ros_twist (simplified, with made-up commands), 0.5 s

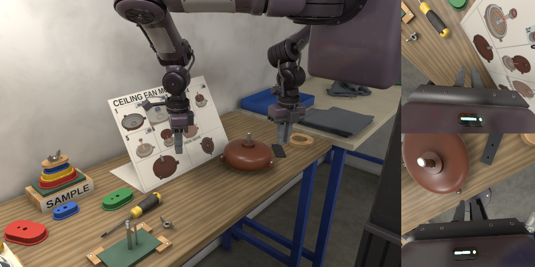R 275 -89 120, 0 1 -100, -41 -91 -1, 15. L 453 209 132, 0 -1 -100, 81 -59 1, 13. Base. Camera -215 796 577, 64 -65 -41, -71 -70 1

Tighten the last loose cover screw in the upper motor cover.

right_twist: {linear: {x: -0.062, y: -0.132, z: 0.080}, angular: {x: 0.01, y: 0.01, z: 0.00}}
right_gripper: {position: 0.070}
left_twist: {linear: {x: -0.001, y: -0.003, z: 0.001}, angular: {x: 0.00, y: 0.00, z: 0.00}}
left_gripper: {position: 0.013}
cmd_vel: {linear: {x: 0.000, y: 0.000}, angular: {z: 0.000}}
